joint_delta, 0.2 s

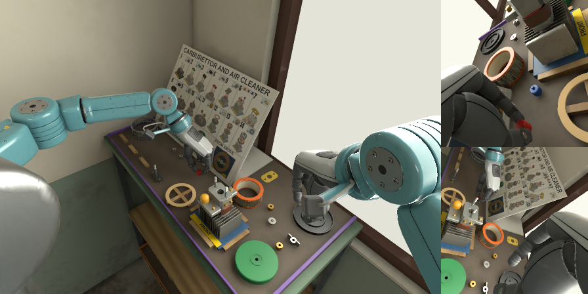R joints 126 63 -74 109 106 -83 11, 479 -243 265, 0 0 -100, 76 66 0, 15, tips 15 26 124, 15 68 125, 6 43 74. L joints 104 23 -91 64 116 -61 -45, 628 69 51, 0 0 -100, -19 98 0, 1, tips 15 -35 124, 16 -59 125, 7 -44 66. Torso joints 197. Base. Camera 161 -267 620, 66 38 -64, 53 -85 4

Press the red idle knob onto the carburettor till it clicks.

R500500500500500500500501t501500500i500500500m500500500 L557503500518513474552499t502483494i502516494m500500497 B500500500
